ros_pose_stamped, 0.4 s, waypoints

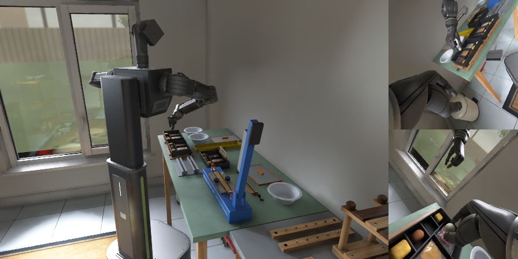R 454 164 89, 8 16 -98, 42 89 18, 9, tips 13 24 104, 13 55 105, 5 37 60, -8 34 53, -18 33 48. L 423 442 141, 0 0 -100, -50 86 0, 5, tips 12 -26 104, 13 -52 106, 5 -36 63, -9 -34 55, -18 -33 50. Base. Camera -831 -994 652, 76 56 -32, 59 -81 -2
right_pose: {position: {x: 0.4540, y: 0.1636, z: 0.0894}, orientation: {x: 0.217, y: 0.972, z: 0.087, w: 0.020}}
right_gripper: {position: 0.0091}
right_thumb: {thumb_x: 0.0126, thumb_y: 0.0242, thumb_z: 0.1045}
right_index: {index_x: 0.0126, index_y: 0.0551, index_z: 0.1049}
right_middle: {middle_x: 0.0053, middle_y: 0.0366, middle_z: 0.0596}
right_ring: {ring_x: -0.0081, ring_y: 0.0339, ring_z: 0.0531}
right_little: {little_x: -0.0177, little_y: 0.0328, little_z: 0.0480}
left_pose: {position: {x: 0.4228, y: 0.4420, z: 0.1405}, orientation: {x: 0.261, y: -0.965, z: -0.001, w: 0.002}}
left_gripper: {position: 0.0054}
left_thumb: {thumb_x: 0.0125, thumb_y: -0.0261, thumb_z: 0.1041}
left_index: {index_x: 0.0133, index_y: -0.0519, index_z: 0.1056}
left_middle: {middle_x: 0.0054, middle_y: -0.0362, middle_z: 0.0627}
left_ring: {ring_x: -0.0085, ring_y: -0.0337, ring_z: 0.0551}
left_little: {little_x: -0.0182, little_y: -0.0329, little_z: 0.0497}
base: {forward: 0.0000, left: 0.0000, turn_left: 0.000}

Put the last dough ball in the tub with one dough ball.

right_pose: {position: {x: 0.4549, y: 0.1636, z: 0.0885}, orientation: {x: 0.217, y: 0.972, z: 0.087, w: 0.019}}
right_gripper: {position: 0.0058}
right_thumb: {thumb_x: 0.0129, thumb_y: 0.0259, thumb_z: 0.1039}
right_index: {index_x: 0.0130, index_y: 0.0531, index_z: 0.1042}
right_middle: {middle_x: 0.0052, middle_y: 0.0366, middle_z: 0.0600}
right_ring: {ring_x: -0.0081, ring_y: 0.0340, ring_z: 0.0534}
right_little: {little_x: -0.0175, little_y: 0.0328, little_z: 0.0479}
left_pose: {position: {x: 0.4242, y: 0.4419, z: 0.1398}, orientation: {x: 0.261, y: -0.965, z: -0.001, w: 0.002}}
left_thumb: {thumb_x: 0.0125, thumb_y: -0.0260, thumb_z: 0.1041}
left_middle: {middle_x: 0.0054, middle_y: -0.0362, middle_z: 0.0628}
left_ring: {ring_x: -0.0086, ring_y: -0.0344, ring_z: 0.0552}
left_little: {little_x: -0.0180, little_y: -0.0330, little_z: 0.0497}
base: {forward: -0.0103, left: -0.0146, turn_left: 0.088}
